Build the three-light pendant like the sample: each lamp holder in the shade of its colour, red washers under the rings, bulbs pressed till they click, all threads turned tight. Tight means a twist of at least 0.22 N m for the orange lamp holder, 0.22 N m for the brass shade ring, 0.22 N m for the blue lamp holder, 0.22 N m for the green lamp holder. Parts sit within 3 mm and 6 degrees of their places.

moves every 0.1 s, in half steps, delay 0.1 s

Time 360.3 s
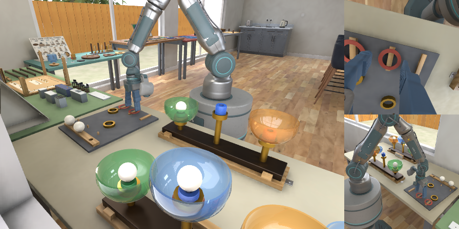C526 R455614494507599493571490430068e504471506

R503496500
hold
R503502500
R504516501
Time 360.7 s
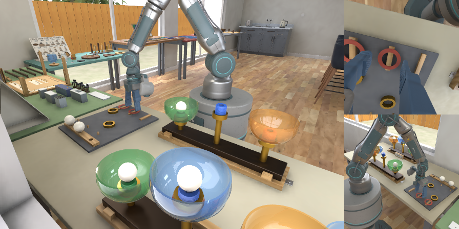C526 R455614493507599493571490430068e504471506

R504524504
R502520504
R500512503
R499506501
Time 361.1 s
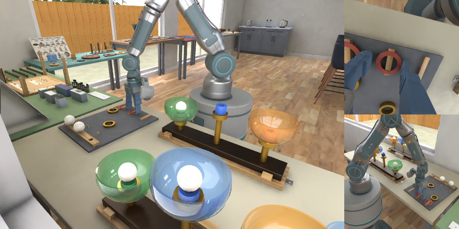C526 R456619494508599493571489430068e501473506

hold
hold
hold
hold
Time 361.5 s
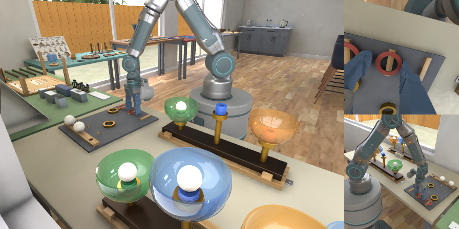C526 R455620494508599493571489430068e500474506

R503498500500500500487
hold
hold
hold
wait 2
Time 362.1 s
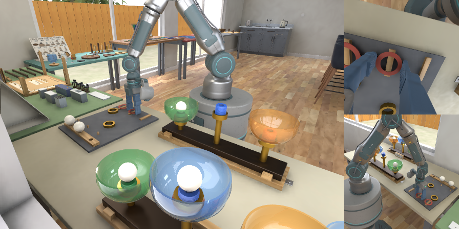C526 R455620494508599493571489430059e500474506

R500498500500500500496
hold
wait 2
R503484500
R503466497
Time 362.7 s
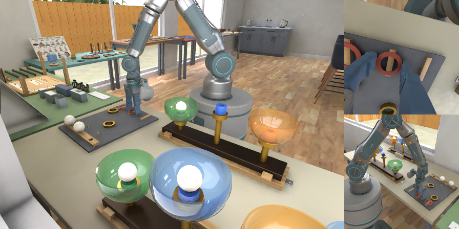C526 R455620494508599493571489430059e500474506

R503444486
R505428472
R515418456
R526416441
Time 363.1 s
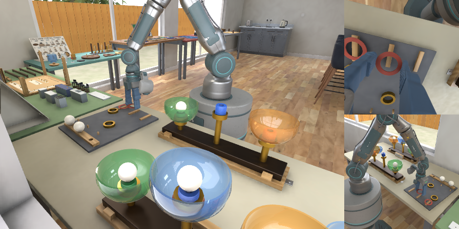C526 R455609491507599493571490430059e508469505

R538422431
R548432424
R554442421
R558448420
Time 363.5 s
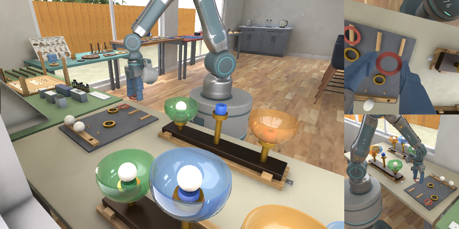C526 R462592477507600493571490430059e523462502

R561454420
R565458418
R568462418
R569466419
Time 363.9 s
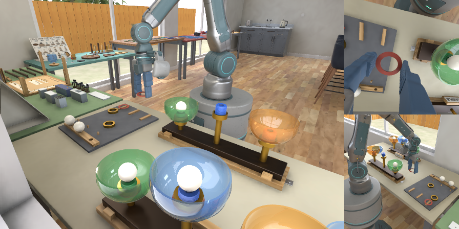C526 R475582460507600494571491430059e535458500

R571470421
R575470422
R578472425
R579474426
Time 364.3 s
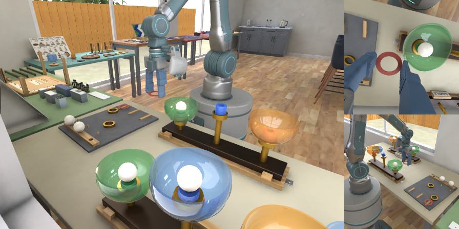C526 R490576443507600494571491430059e544456499

R582476429
R583478430
R586478433
R588478435
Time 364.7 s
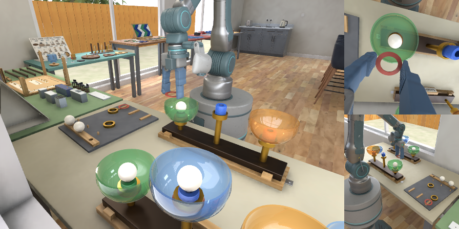C526 R508571427506600494571491430059e549456498

R589480439
R591482440
R592482442497500497500
R595482444
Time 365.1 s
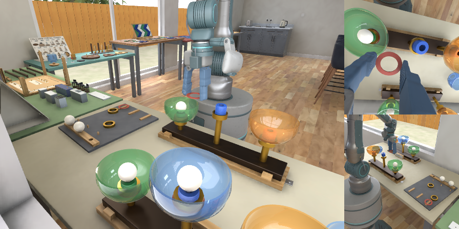C526 R527566413506600494571491430059e553456495

R595484447
R597486449
R598490450
R599492451
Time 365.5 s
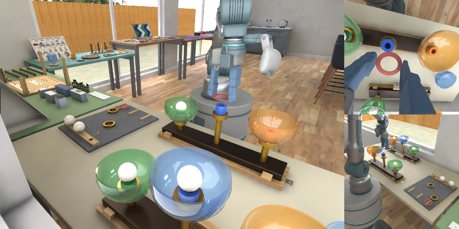C526 R547563402506600493571491430059e556457491

R599496451
R598502453
R594514457
R583528463
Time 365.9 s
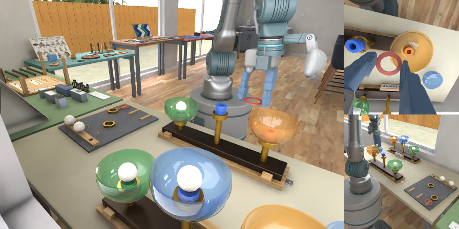C526 R569562391506600493571491430059e561459482

R555542478
R525552494
R507558501
R501558501
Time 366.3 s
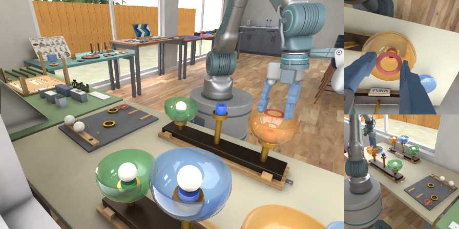C526 R581571386507600493571490430059e565462474

R500542500
R501526501
R500512503
R502506504
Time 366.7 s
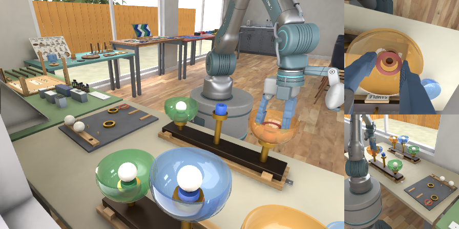C526 R581581385507599493571490430059e566464470

R500502503
hold
R501500501
hold
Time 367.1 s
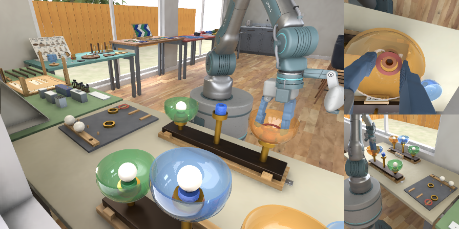C526 R581582386507599493571490430059e566465469

hold
R500496503
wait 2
R500498506
hold
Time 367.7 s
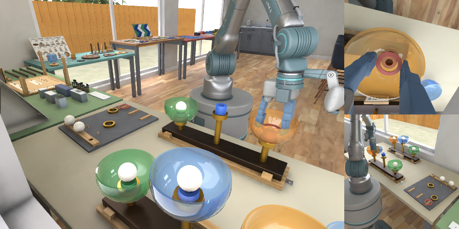C526 R581582386507599493571490430059e566465469

R499496504
hold
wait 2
R503500503
R503504503
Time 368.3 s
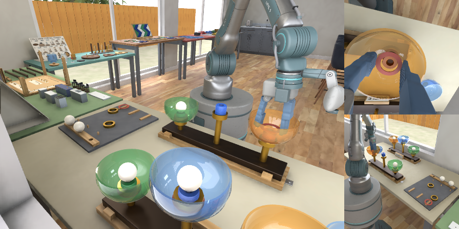C526 R581582386507599493571490430059e566465469

R503506503
R502506504
R502508504
R500508503
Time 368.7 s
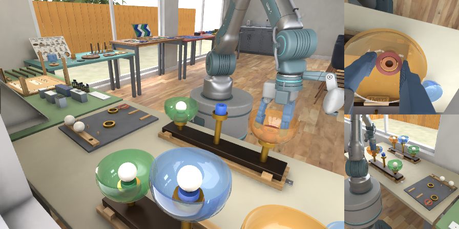C526 R581584386507599493571490430059e566465469

R501508501
R501508501
R500508503
R500508503
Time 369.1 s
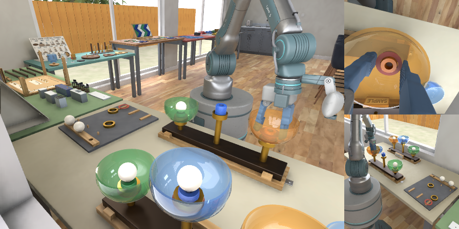C526 R581586386507599493571490430059e566466467

hold
R502500504
hold
hold
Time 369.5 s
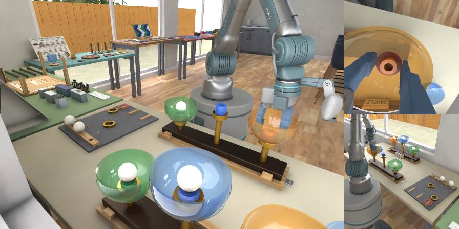C526 R581588386507599493571490430059e566466467

R501498501
hold
hold
R501498501
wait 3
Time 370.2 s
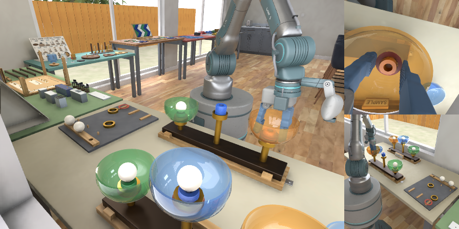C526 R581588386507599493571490430059e566466466

R500498503500500500510
R500498503500500500505
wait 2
R502484504
R503458503
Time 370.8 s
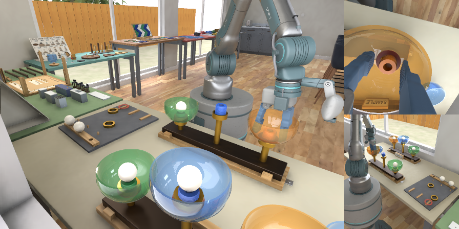C526 R581588386507599493571490430063e566466466

R501428501
R501404501
R492400509500496500500
R474410519500490500500
